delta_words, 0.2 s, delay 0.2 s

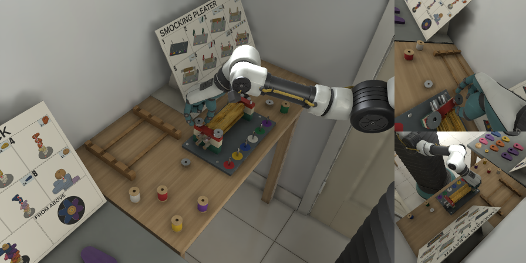R 30 692 727, 0 100 -1, -99 0 12, 15, tips 6 26 125, 24 68 126, 7 45 69, -10 42 62, -22 40 56. Base. Camera 789, 2 71 70, 100 -3 0

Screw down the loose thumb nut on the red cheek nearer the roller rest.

R right 0 close 15t503519498i500480496m500500500r500500500l500500500 B500500500
